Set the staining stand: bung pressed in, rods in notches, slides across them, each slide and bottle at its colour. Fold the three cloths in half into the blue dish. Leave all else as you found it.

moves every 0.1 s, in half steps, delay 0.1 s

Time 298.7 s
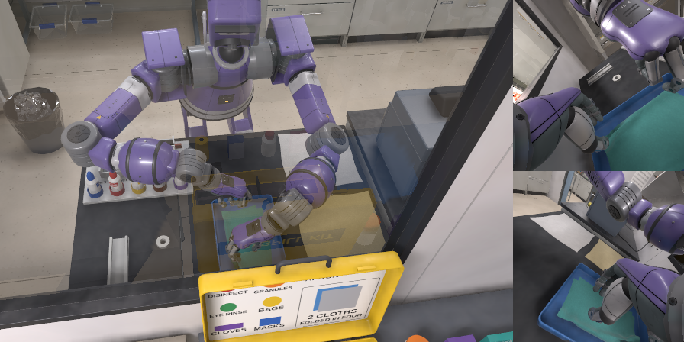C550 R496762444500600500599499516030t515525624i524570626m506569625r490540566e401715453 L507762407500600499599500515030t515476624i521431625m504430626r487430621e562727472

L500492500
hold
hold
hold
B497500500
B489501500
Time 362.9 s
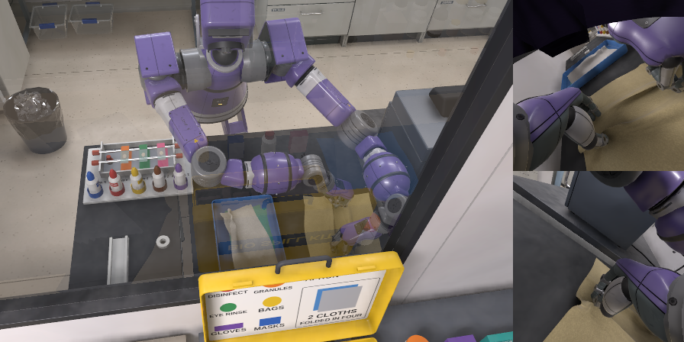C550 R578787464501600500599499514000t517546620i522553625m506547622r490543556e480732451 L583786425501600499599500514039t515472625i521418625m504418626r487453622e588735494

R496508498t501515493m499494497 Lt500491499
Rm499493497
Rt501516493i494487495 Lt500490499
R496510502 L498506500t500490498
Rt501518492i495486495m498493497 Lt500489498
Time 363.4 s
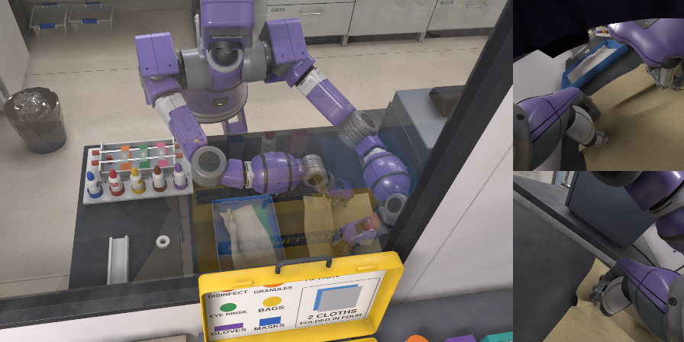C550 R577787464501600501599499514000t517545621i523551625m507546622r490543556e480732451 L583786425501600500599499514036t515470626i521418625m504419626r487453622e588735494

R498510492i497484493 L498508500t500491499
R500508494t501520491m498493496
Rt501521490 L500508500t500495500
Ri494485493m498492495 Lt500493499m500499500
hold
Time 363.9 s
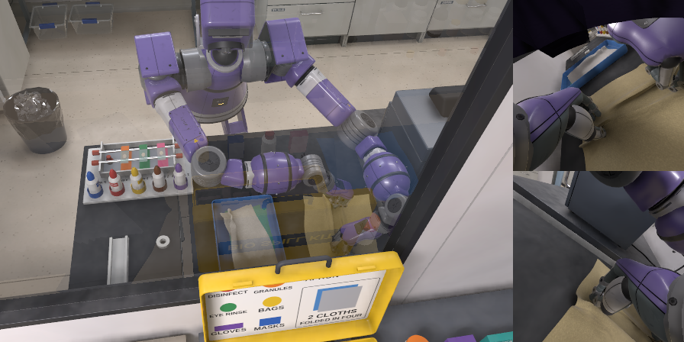C550 R577787464501600500599499514000t516546621i525549625m506545622r490543556e480732451 L583786425501600500599500514026t515460625i521418625m504419626r487453622e588735494

R500500500500500500500 L500502498
Rm499492496 Lt500496498i500502500m500502500r499482501
Lt500495498i500503500r500471500
hold
hold
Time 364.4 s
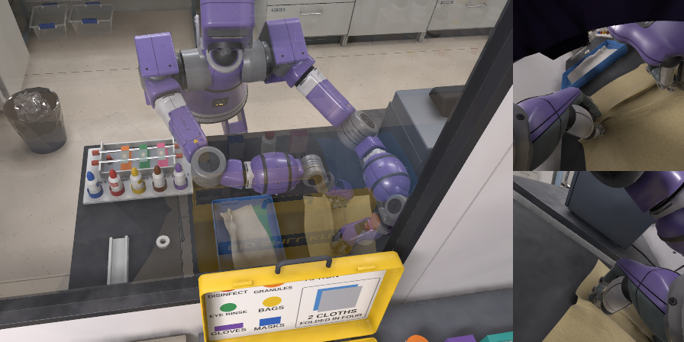C550 R577787464501600500599499514000t516547621i526548625m504543622r490543556e480732451 L582786425500600500599500514019t516454624i521420625m504420625r487432623e588735494

Lt500493497i500504500m500503499
Lt502483492i500510499m500506499
Lt503478488i500514498m500508498
Lt502483492i500512498m500507499r500501500
Li500509498m500505499r500502500
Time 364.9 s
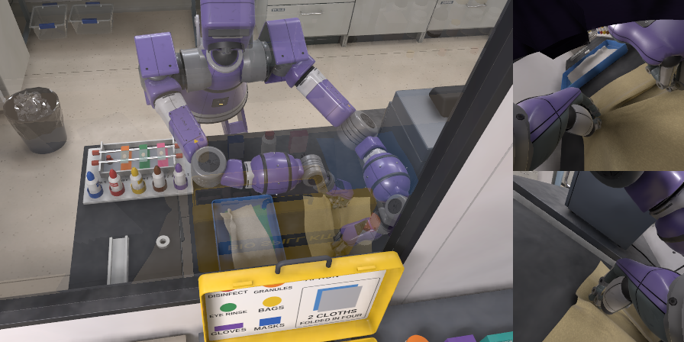C550 R577787464501600500599499514000t516548621i526548625m504543622r490543556e480732451 L583787425500600500599500514000t517439617i521428625m504426624r487424622e588735494

Lm500504499
Lt501489495i500511498m500505499r500502500
hold
Li499512497
Lt501489494i499515497m500506499r500503500
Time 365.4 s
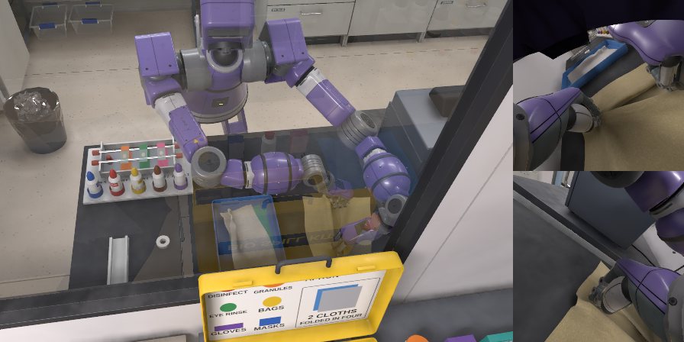C550 R577787464501600500599499514000t516548621i526548625m504543622r490543556e480732451 L583786425500600500599500514000t517437618i521425625m504429624r487427622e588735494

hold
hold
Lr500501500
Li499516496
Lr500501500
hold
L500502500
L500504500
L500506500
L500508500
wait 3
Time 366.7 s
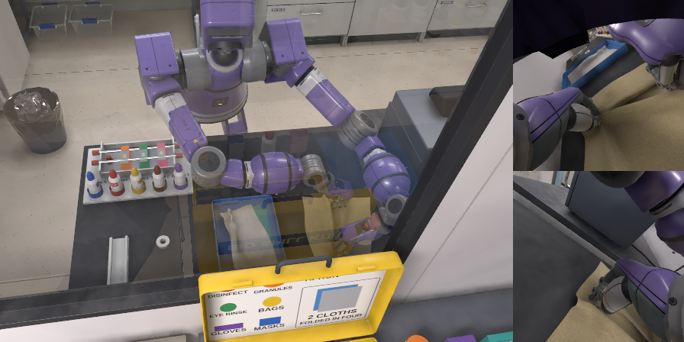C550 R577787464501600500599499514000t516548621i526548625m504543622r490543556e480732451 L583787425500600500599500514000t517436618i521425625m504431624r487431622e588735494

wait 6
R500494498
R500484498
R500472498
R502468500
R502470500
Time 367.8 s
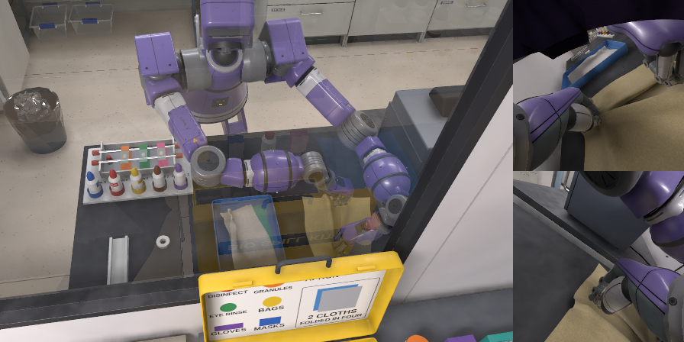C550 R577783464501600500599499514000t516548621i526548625m504543622r490543556e480731450 L583787425500600500599500514000t517436618i521425625m504431624r487431622e588735494

R500478500t502515493i495491495m501496497r500501499
Rt501507497i497495497m501500499r500501498
R500496498t499498501i498499500m501504502
Rt499494501i499499500m502505502
Rt498494501m501504502r500499502
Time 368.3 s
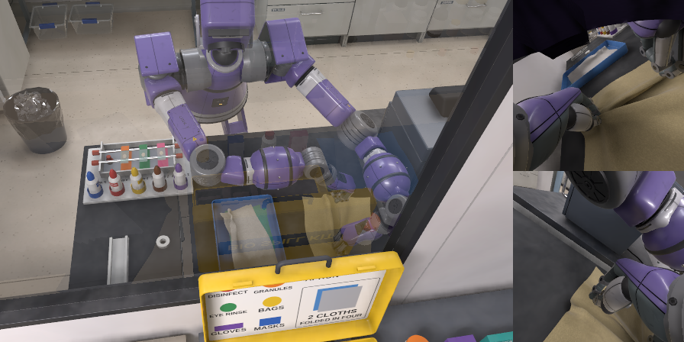C550 R577779464501600500599499514000t516547622i525552626m505545622r490544554e480729450 L583787425500600500599500514000t517436618i521425625m504431624r487431622e588735494

Ri500501500m500504502r500499503
Rt498491502i502507502m500507504r500498504
Rt498476505i504524504m500522507r500494513
Rt497457504i501542501m500543507r499503542
Rt499454499i496543497m498549501r497543561
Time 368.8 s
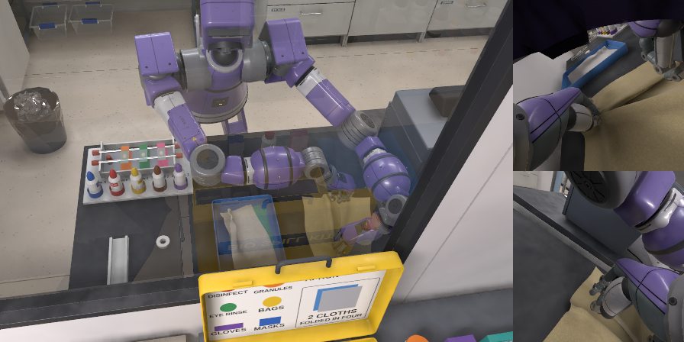C550 R577779464501600500599499514019t515529625i528567629m506560628r490537566e480729450 L583787425500600500599500514000t517436618i521425625m504431624r487431622e588735494

Rt501468497i495531495m498533498r499561548
Ri496517496r498554519
Rt501492498i498509497m500509497r499523501
Rt500496499r499512498
Rr500508499
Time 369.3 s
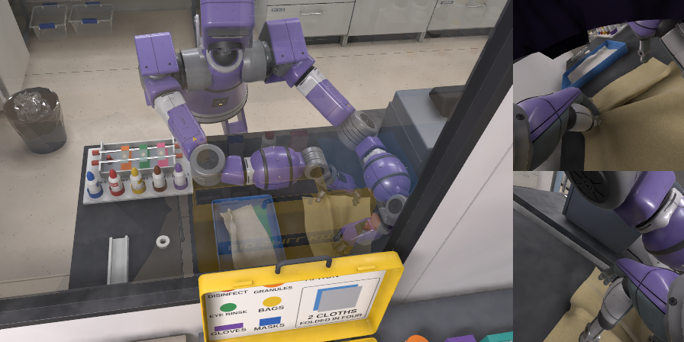C550 R577779464501600500599499514096t515488623i522604625m504604626r488599623e480729450 L583787425500600500599500514000t517436618i521425625m504431624r487431622e588735494

Rt500500501i499502499m500501499r500506499
hold
Ri500502499
Rt500506502i500496500m500494500r500495500
R500502500500502500500t500511502i500491500m500489500r500489500
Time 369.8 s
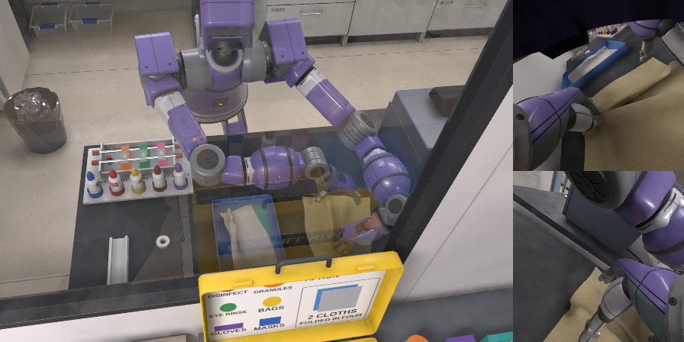C550 R577779464501600500599499514096t515488623i521602625m504606625r488606622e480729450 L583787425500600500599500514000t517436618i521425625m504431624r487431622e588735494

R498502500500504500500t500514501i500492499m500487500r500488500
R496502500500506500500i500494498m500488500r500488500
R494502500500506500500i500493499m500490500r500490500
R494502500500508500500t500502498m500495500r500495500
R494502500500510502500t500502498m500497500r500497500
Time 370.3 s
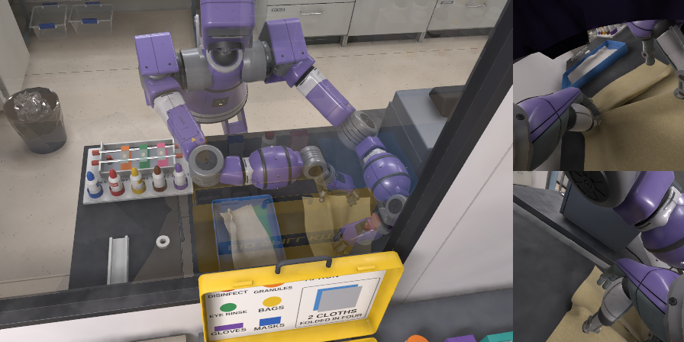C550 R576779464501600500600499510069t515504625i521588625m504588625r488588622e479729449 L583787425500600500599500514000t517437618i521425625m504431624r487431622e588735494

R494504500500510502500t500501500i500496500m500498500
R494508500500508500500t500510500i500493500m500495500
R496512500500506500500t500502500i500499500m500499500
R498516500t500501500i500503500
R500522500
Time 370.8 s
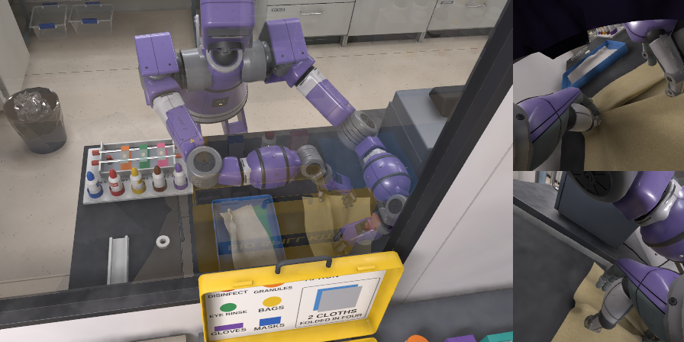C550 R575781464500600500600500502059t515509624i521582625m504584625r488586622e477730449 L583787425500600500599500514000t517437618i521425625m504431624r487431622e588735494

R502522498
R508518498500502500500
R514512498
R520506500e518494510
R522502500
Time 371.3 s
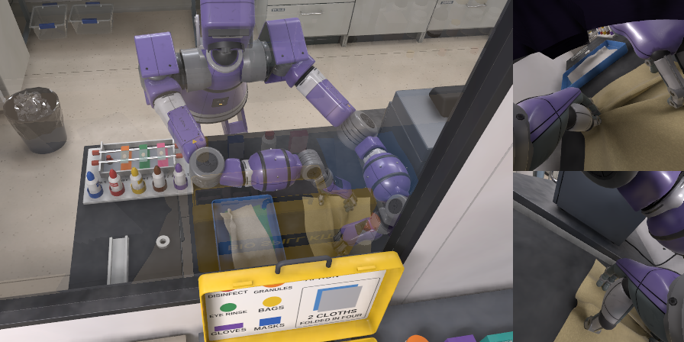C550 R577785464500600500600500501062t515508624i521585625m504585625r488586622e479732450 L583787425500600500599500514000t517437618i521425625m504431624r487431622e588735494

R520500500500502500500
R516502500
R512500500
R508500500
hold
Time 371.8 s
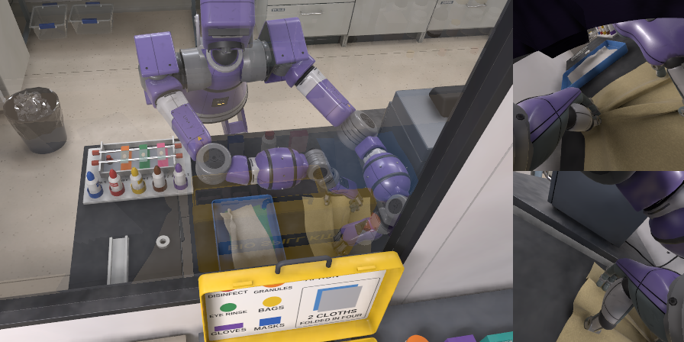C550 R581785464500600500600500500062t515508624i521585625m504585625r488586622e483731453 L583787425500600500599500514000t517436618i521425625m504431624r487431622e588735494

hold
hold
R500504498
R500506498
R500508500
R500508500
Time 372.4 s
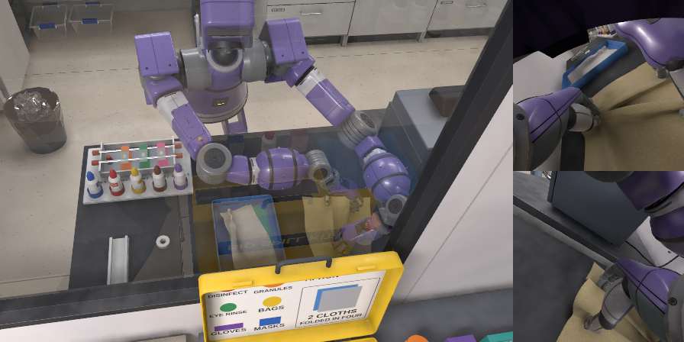C550 R581786464500600500600500500062t515508624i521585625m504585625r488586622e483731453 L583787425500600500599500514000t517436618i521425625m504431624r487431622e588735494

R500510500
R500510498
R500510498
hold
Rt500501500m500501501
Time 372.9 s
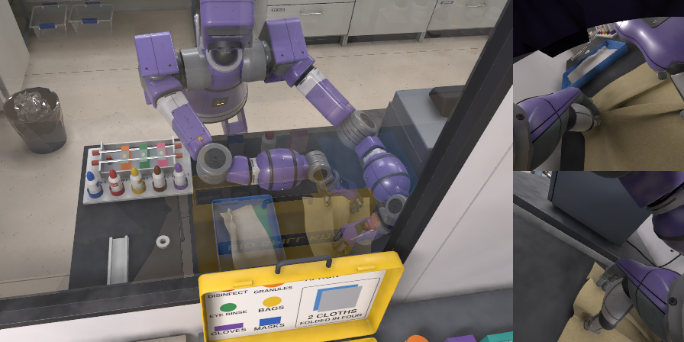C550 R581787464500600500600500500062t515507624i521585625m504584625r488586622e484732454 L583787425500600500599500514000t517437618i521425625m504431624r487431622e588735494

hold
R498508498m500502501
hold
Rt500502500
hold
Rm500502501
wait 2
Rt500506500i500494500m500496500r500495500
Rm500495500
Rr500495500
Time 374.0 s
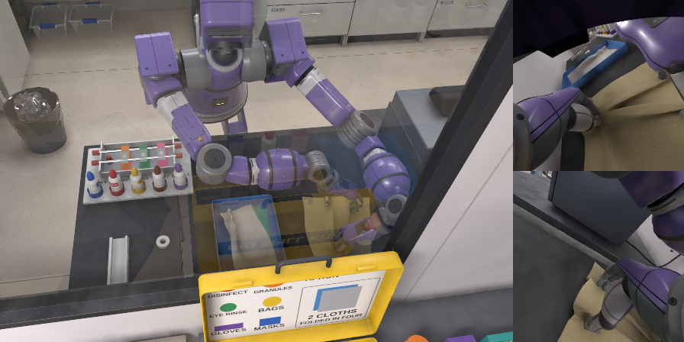C550 R581787464500600500600500500061t515508624i520584625m504585625r488585622e483732454 L583787425500600500599500514000t517437618i521425625m504431624r487431622e588735494

Rt500501500i501495500m500495500r500495500
Ri501495500r500495500
Ri500495500m500495500r500495500
Ri500495500m500495500r500495500
Ri500495500m500495500r500495500
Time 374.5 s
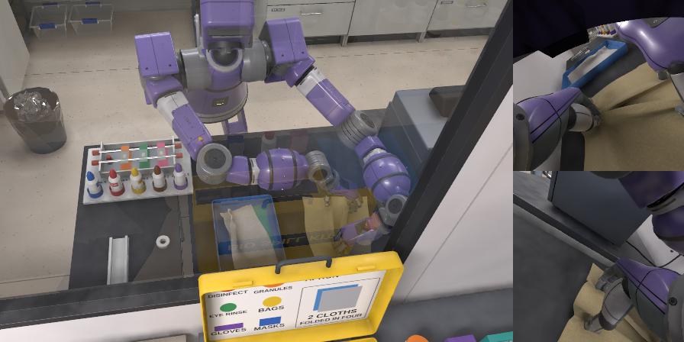C550 R582787464501600500600499501057t515508624i521577625m504582625r488577622e483732454 L583787425500600500599500514000t517436618i521425625m504431624r487431622e588735494

Ri500495500m500495500r500495500
Ri500495500m500495500r500495500
Rm500495500r500495500
Ri500499500m500495500r500495500
R498510498m500495500r500495500
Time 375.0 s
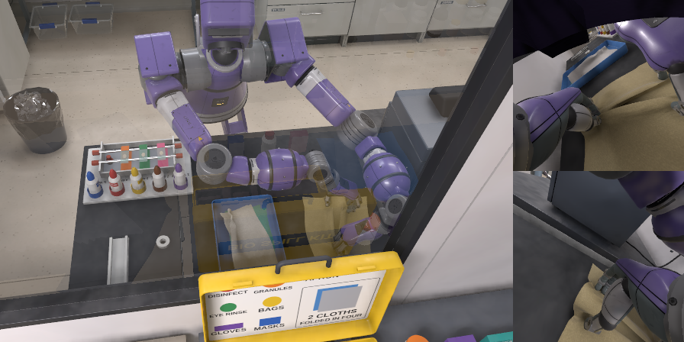C550 R582787464501600500600499500053t515508624i521575626m504576625r488569622e483732454 L583787425500600500599500514000t517436618i521425625m504431624r487431622e588735494

Rm500495500r500495500
Rm500495500r500494500
R496510498t500507500i500497499m500498499r500504500
Rt501519499i500491499m500495499
R496508498t502529496i500486497m500492498
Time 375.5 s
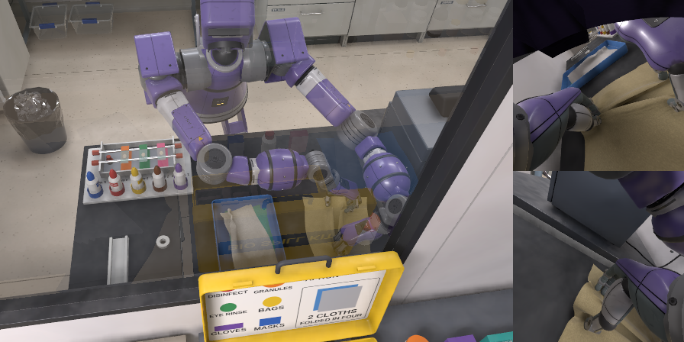C550 R582787464501600500600499501051t515508624i521574625m504574625r488563622e483732454 L583787425500600500599500514000t517436618i521425625m504431624r487431622e588735494

Rt502533494i500485496m500491498r500500499
Rt502530493i500487497m500491498r500495500
Rt502518495i500490498m500491499r500492500
R500506498i500491499m500491499r500492500
Rt501508498i499491498m500492499r500493500
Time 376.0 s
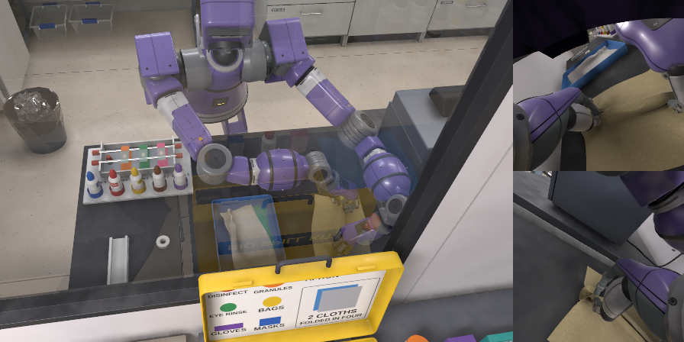C550 R581787464500600500600500500002t516541619i521556622m504561623r488563622e484732454 L583787425500600500599500514000t517436618i521425625m504431624r487431622e588735494

R498508498t501510496i499489497m500492499r500494500
Rt501512496i499488497m501493499r500494500
Rt501513495i500487496m501493498r500495500
Rt502515494i500486495m501492498r500496500
Rt502516494i499485495r500496500
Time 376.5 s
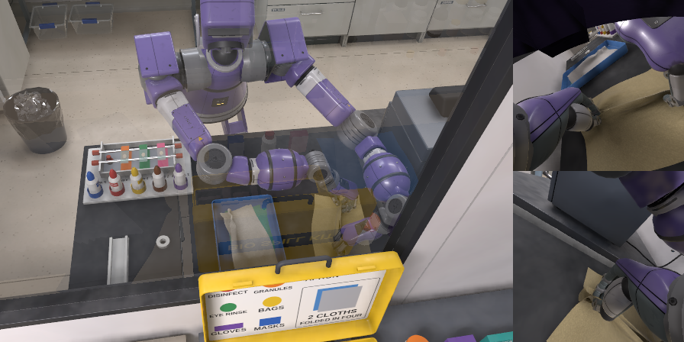C550 R582787464501600500600499501000t516540621i520554624m504554624r488553622e484732454 L583787425500600500599500514000t517436618i521425625m504431624r487431622e588735494

R496510498m500492498
R496510498t502518493i499484494m500492497r500497500
R496510496i500483493m500492497r500497500
Rt503519492m500492497
R496510496t503520492i501483493
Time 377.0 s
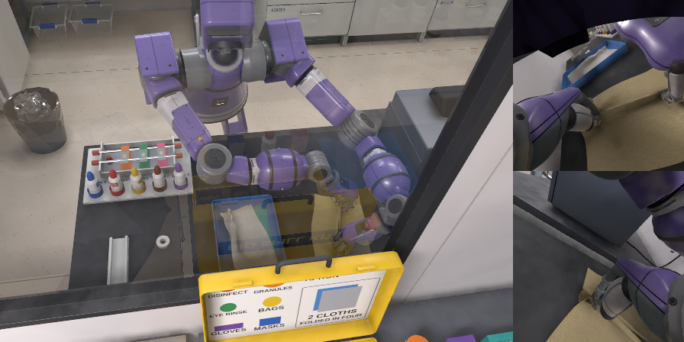C550 R582787464501600501600499501000t515540621i519553625m504552625r488548622e484732454 L583787425500600500599500514000t517436618i521425625m504431624r487431622e588735494

R496508496m501492497
Ri503482493
Rt504521491i503481493m501491496
hold
Rt503522491i501481492
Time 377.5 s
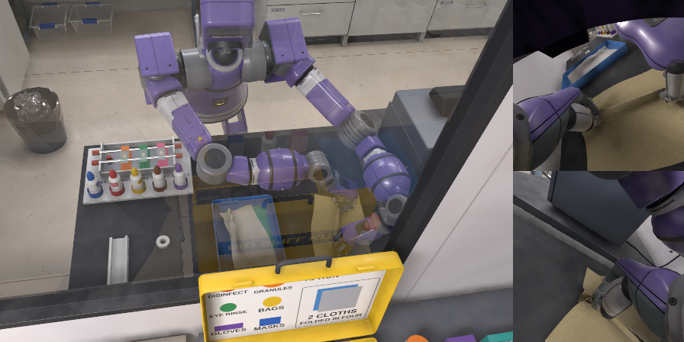C550 R582786464501600500600499500000t515540622i518553626m505551625r488547622e483732454 L583787425500600500599500514000t517436618i521425625m504431624r487431622e588735494

Rt503523490m500490495
hold
hold
R496506500 L500504500
R494500500 L500498500
R490492498 L498490500
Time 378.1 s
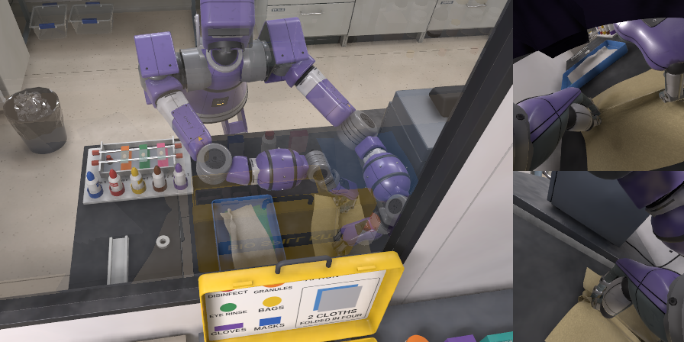C550 R581786464500600500600500500000t516541622i524552626m504550625r488547622e483732454 L583787425500600500599500514000t517436618i521425625m504431624r487431622e588735494

R488484498 L498482500
R488474498 L496476498
R486470498 L496472498
R482468494500498500500 L494470498
R480470494500496500500 L490472496
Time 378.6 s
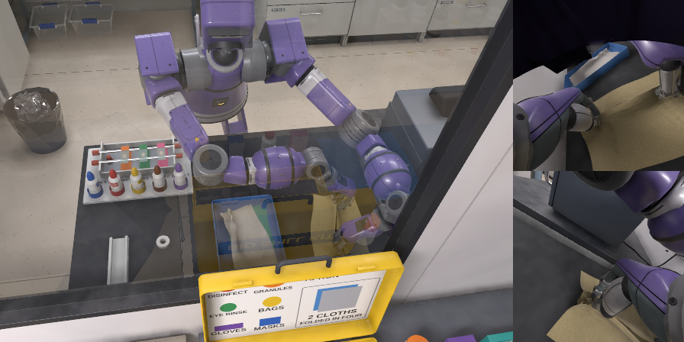C550 R578782463500600500600500500000t516541622i524551626m504550625r488547622e481730451 L582782425500600500599500514000t517436618i521425625m504432624r487431622e589734495

R478472494500494500500 L486472494
R476474494500494500500 L486474494500498500500
R474474492500494502500 L486474494
R474474494500494502500 L484474494
R476474494500494500500 L484474494
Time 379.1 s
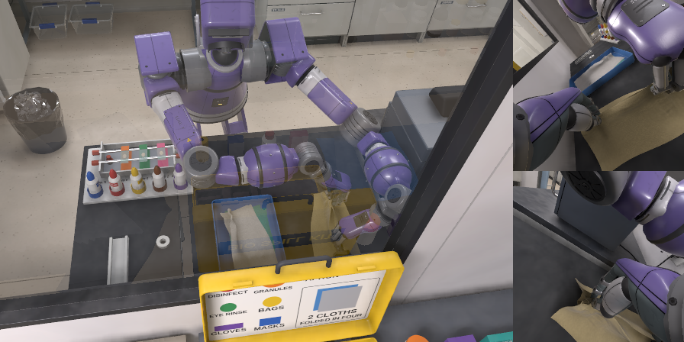C550 R573774462500600500600500505000t516541622i524551626m504550625r488547622e475727446 L579775424501600500599499515000t517436618i521425625m504432624r487431622e590732494

R476472494500494500500 L484474494
R474472494500494500500 L484474494
R474474494500492502500 L484474494500498500500
R476476492e480482486 L486474494
R476474492502494500500e480480486 L486474492
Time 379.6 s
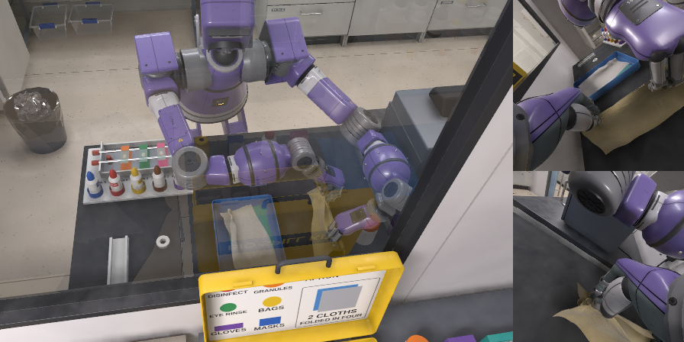C550 R566767460500600499599500511000t516541622i524551626m504550625r488547622e469724443 L575768422501600500599499515000t517436618i521425625m504432624r487431622e589730493

R478478494502494500500 L486476494
R482482496500494500500 L488480496
R488488498 L492486498
R492490498500498502500 L496490498
R494494498 L498496498
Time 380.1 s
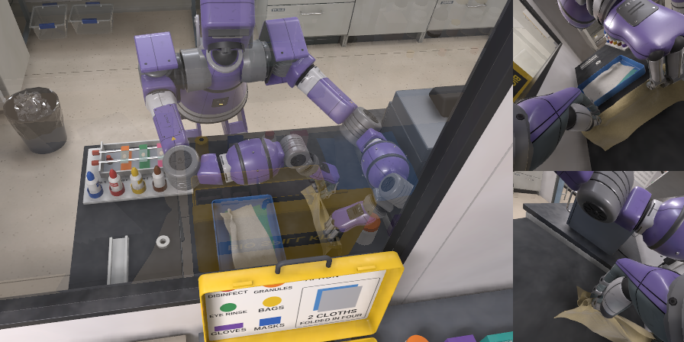C550 R561762459500600500599500515000t516541622i524551626m504550625r488547622e465721440 L572762421501600500599499516000t517436618i521425625m504432624r487431622e589729491

hold
hold
hold
hold
hold
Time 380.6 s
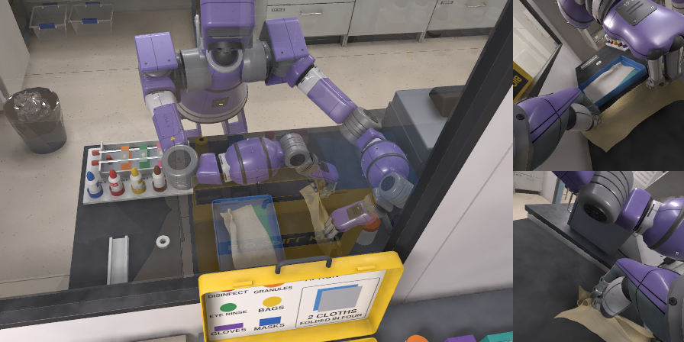C550 R560761458499600500599501516000t516541622i524551626m504550625r488547622e464720440 L571762420501600500599499516000t517436618i521425625m504432624r487431622e589728491

hold
hold
hold
hold
hold
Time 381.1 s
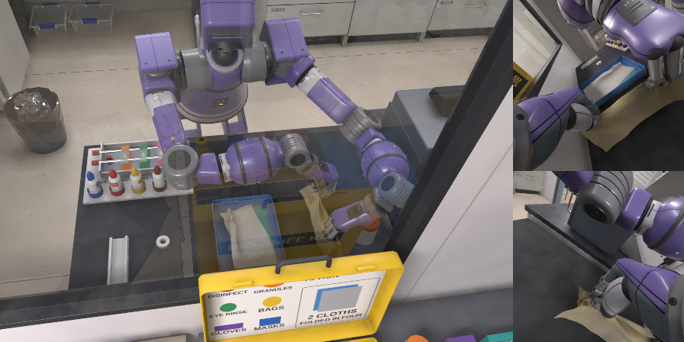C550 R560761458499600500599501516000t516541622i524551626m504550625r488547622e464720440 L571762420501600500599499516000t517436618i521425625m504432624r487431622e589728491

hold
hold
hold
R496500498 L496500498
R492502496 L490500498
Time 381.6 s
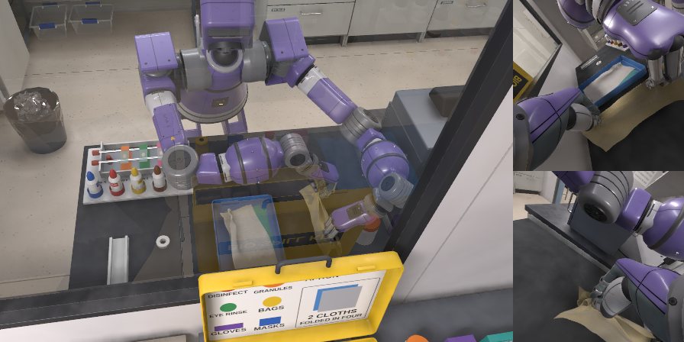C550 R560761458499600500599501516000t516541622i524551626m504550625r488547622e464720440 L571762420501600500599499516000t517436618i521425625m504432624r487431622e589728491

R484502496 L484502496
R480502494 L478502494
R474502492 L472502492
R470502490500500498500 L470502490
R466502490 L468504490
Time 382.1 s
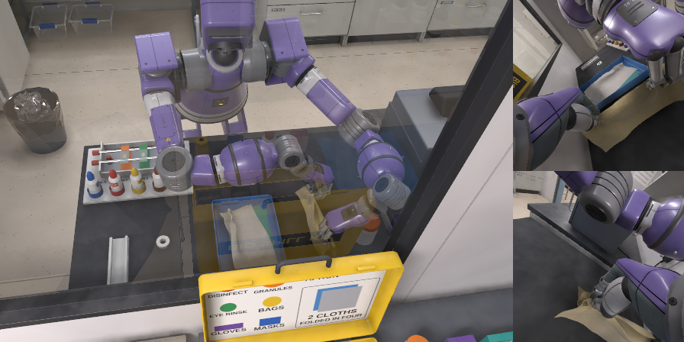C550 R556762457499600500599501516000t516541622i524551626m504550625r488547622e460721439 L567762419501600500599499516000t517436618i521425625m504432624r487431622e587729490

R466502490 L466504490
R468502492 L466502490
R468502490 L468502490
R468502490 L468502490e492498490
R468502490 L468504490
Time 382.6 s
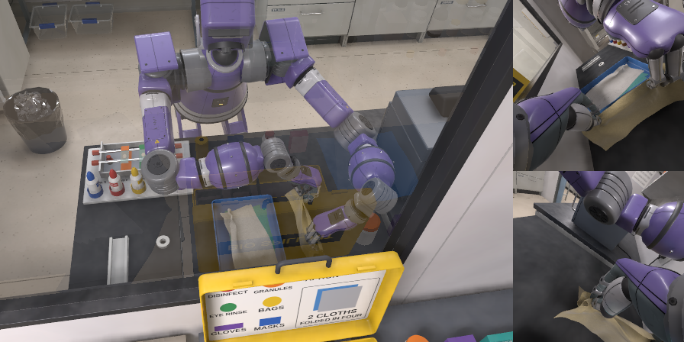C550 R548762454500600500599500516000t516541622i524551626m504550625r488547622e451722437 L558763416501600500599499516000t517436618i521425625m504432624r487431622e584731487

R468504492 L468502490500498502500
R468504492 L468504490
R468504492 L468506492
R468506492 L468508494
R468510492e466498500 L468508494
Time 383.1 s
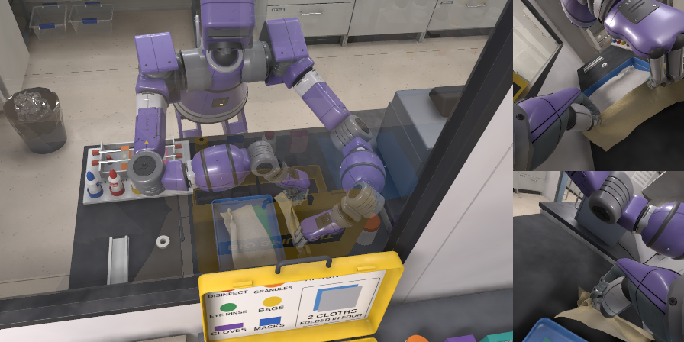C550 R539763452500600500599500516000t516541622i524551626m504550625r488547622e443723437 L550764414500600500599500516000t517436618i521425625m504432624r487431622e581731485

R468512494 L466510494
R468512494 L468512494
R470514496 L470514496
R470514496 L470514494
R468514496 L468514494
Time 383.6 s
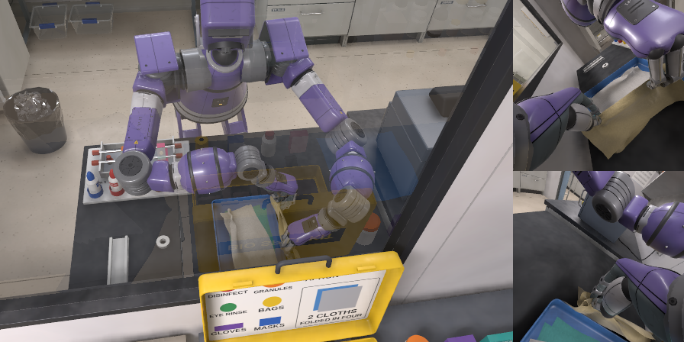C550 R531766450500600500599500516000t516541622i524551626m504550625r488547622e434724437 L542767412500600500599500516000t517436618i521425625m504432624r487431622e578733483

R468512494 L468512496
R470514494 L468514496
R470514496 L470514494
R470514496 L470514496
R468512494 L468512496
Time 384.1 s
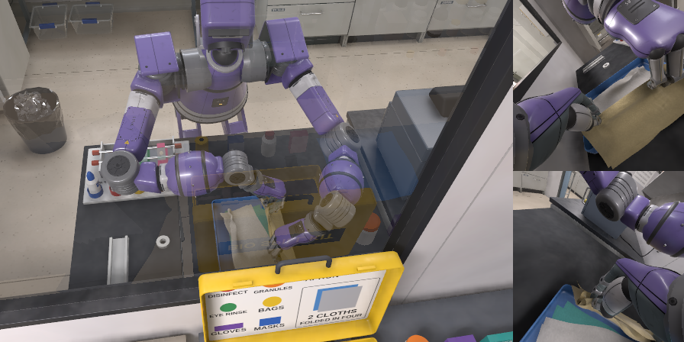C550 R523770449500600500599500516000t516541622i524551626m504550625r488547622e426726439 L534770411500600500599500516000t517436618i521425625m504432624r487431622e574736481

R468512496 L468512496
R468512496 L468512494
R468512494 L468512494
R468512494 L468512494
R468510494 L468510496
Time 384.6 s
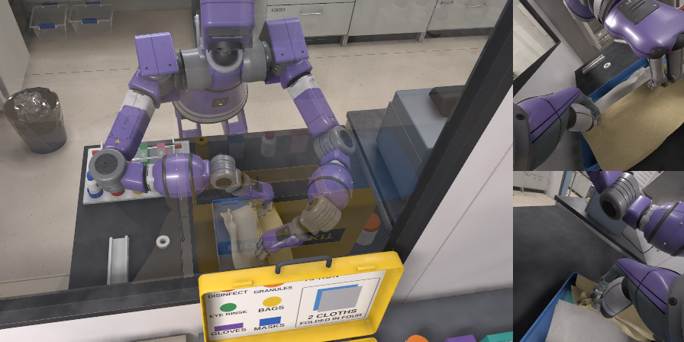C550 R515773448500600500599500516000t516541622i524551626m504550625r488547622e417727441 L525773409500600500599500516000t517436618i521425625m504432624r487431622e569737479

R468510496 L468510496
R468510496e468494510 L466510496
R468510496e468490510 L468510494
R468508494e470494512 L468508494
R468508494 L468506494
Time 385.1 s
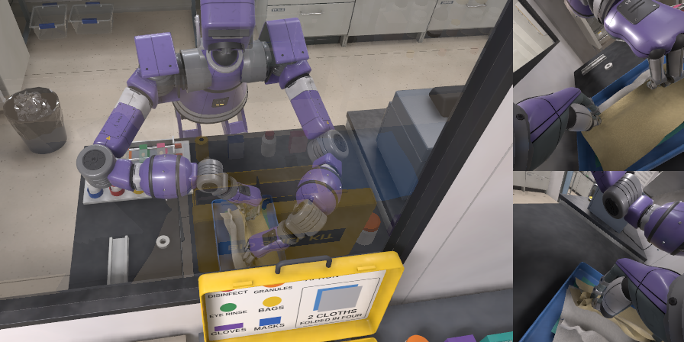C550 R506776447500600500599500516000t516541622i524551626m504550625r488547622e409726444 L517776408500600500599500516000t517436618i521425625m504432624r487431622e564739477

R468508496 L466508496
R472506496 L470506496
R476504496 L476504496
R482504496 L484504498
R486502498 L488502498
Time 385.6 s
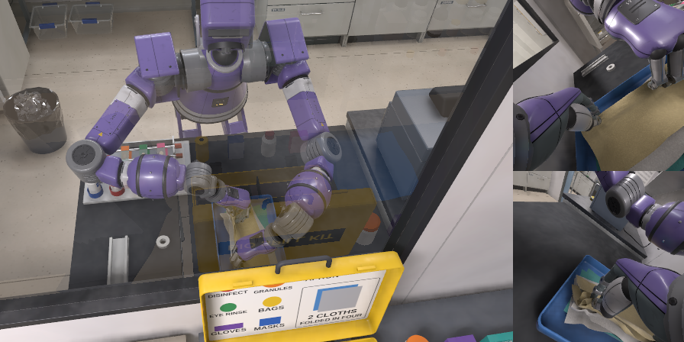C550 R499777445500600500599500516000t516541622i524551626m504550625r488547622e402726447 L509778407500600500599500516000t517436618i521425625m504432624r487431622e559739475

hold
R498500500
hold
hold
Rt502519492i496485493m500494496r500502500 Lt501494496i500515497r500499500
Rt500504498i497499498m500506499r500508500 Lt499513503i500510498m501499500r500498500
